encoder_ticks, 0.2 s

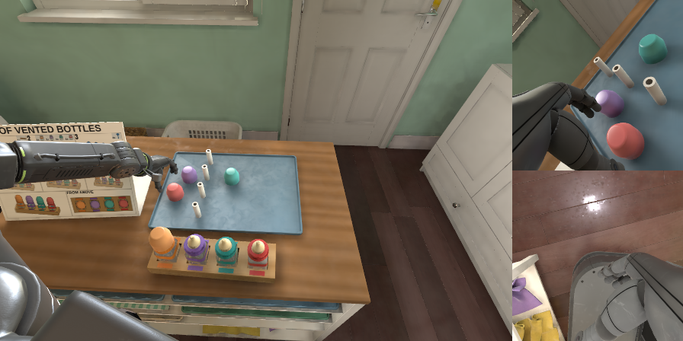R joints 0 27 -72 36 -28 11 -127, 182 -242 505, 47 68 -56, -40 -40 -83, 81, tips 13 -10 103, 18 89 104, 3 90 105, -11 90 102, -24 88 86. L joints 78 77 -117 89 55 -19 46, 484 474 868, -1 -1 -100, -100 -8 1, 66, tips 12 0 104, 20 -78 105, 5 -78 105, -8 -34 55, -18 -33 50. Torso joints 799. Base. Head 22 48. Camera 125 31 1467, 62 25 -74, 38 -93 0
2052,2358,1224,2459,1726,2170,603,81,13,-10,103,18,89,104,3,90,105,-11,90,102,-24,88,86,2939,2928,719,3062,2675,1827,2571,66,12,0,104,20,-78,105,5,-78,105,-8,-34,55,-18,-33,50,799,0,0,2048,2299,2594

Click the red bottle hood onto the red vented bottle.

2050,2358,1227,2459,1726,2171,600,81,13,-10,103,18,89,104,3,90,105,-11,90,102,-24,88,86,2880,2878,744,2999,2576,1835,2722,66,12,1,104,20,-78,105,5,-78,105,-8,-34,56,-18,-33,50,799,0,0,2048,2301,2594
